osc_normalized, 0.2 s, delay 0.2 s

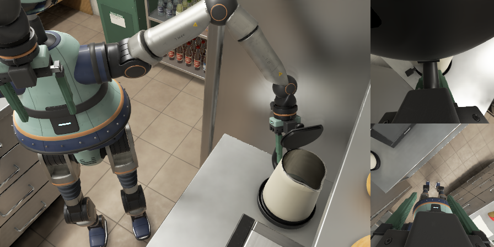R 346 46 1382, 0 0 -100, 0 -100 0, 80. L 356 636 1034, 51 -1 -86, -1 -100 0, 24. Camera 816 215 1829, -64 15 -75, 23 97 0

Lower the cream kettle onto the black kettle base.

[0.000, 0.000, 0.000, 0.000, 0.000, 0.000, -1.00, 0.009, 0.001, -0.018, -0.001, 0.035, 0.001, -0.09]
